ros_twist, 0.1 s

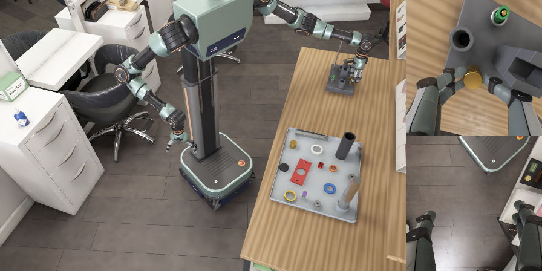R 159 -338 816, 0 0 -100, 64 77 0, 126, tips 0 -75 146, 12 74 147, -12 74 147. L 450 648 916, 0 0 -100, -77 64 0, 24, tips 0 21 145, 12 -20 146, -12 -21 147. Base. Camera 1074 -809 2129, -53 36 -77, 62 79 -6

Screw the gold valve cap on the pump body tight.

right_twist: {linear: {x: 0.000, y: 0.000, z: 0.000}, angular: {x: 0.00, y: 0.00, z: 0.00}}
right_gripper: {position: 0.126}
right_thumb: {thumb_x: 0.000, thumb_y: 0.000, thumb_z: 0.000}
right_index: {index_x: 0.000, index_y: 0.000, index_z: 0.000}
right_middle: {middle_x: 0.000, middle_y: 0.000, middle_z: 0.000}
left_twist: {linear: {x: 0.010, y: 0.002, z: 0.004}, angular: {x: 0.00, y: 0.01, z: -1.93}}
left_gripper: {position: 0.008}
left_thumb: {thumb_x: 0.000, thumb_y: 0.000, thumb_z: 0.000}
left_index: {index_x: 0.000, index_y: 0.000, index_z: 0.000}
left_middle: {middle_x: 0.000, middle_y: 0.000, middle_z: 0.000}
cmd_vel: {linear: {x: 0.000, y: 0.000}, angular: {z: 0.00}}
